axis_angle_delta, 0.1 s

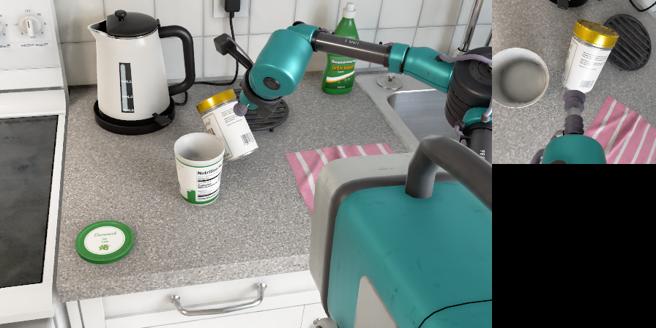R 487 -471 170, 56 -31 -77, 2 -92 39, 40. Camera 40 244 685, 41 -69 -60, -84 -54 5

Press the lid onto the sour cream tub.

position: 0.9 4.5 -0.3; rotation: -0.26 -0.92 0.30 8.2
